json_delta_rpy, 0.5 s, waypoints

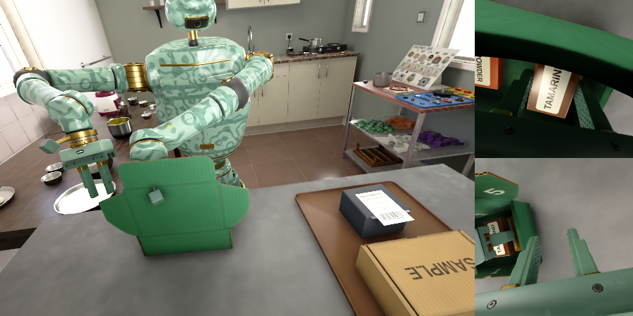R 556 -230 162, 35 17 -92, 1 -98 -18, 34. L 571 -79 67, 0 -1 -100, 0 -100 1, 51. Base. Camera 1055 114 509, -87 1 -50, 5 100 -7

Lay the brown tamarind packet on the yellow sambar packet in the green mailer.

{"right": {"position": {"x": -0.1, "y": 0.2, "z": 0.2}}, "left": {"position": {"x": -0.3, "y": -0.3, "z": -26.5}, "rotation": {"roll": 0.0, "pitch": 0.0, "yaw": 0.1}, "grip": 0.57}, "base": {"forward": -0.1, "left": 0.0, "turn_left": 0.0}}
